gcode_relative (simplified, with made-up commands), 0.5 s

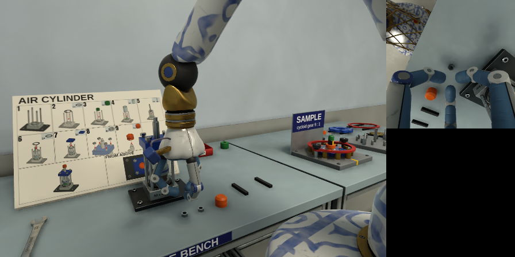R 401 145 899, 0 0 -100, 100 -3 0, 19, tips 0 -17 132, 15 8 132, -15 9 133. Base. Camera 25 334 1126, 85 -49 -20, -51 -86 -4

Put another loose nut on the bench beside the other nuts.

G91 G1 X-0.4 Y0.2 Z84.4 A0.1 B-0.2 C-19.9 S19.5
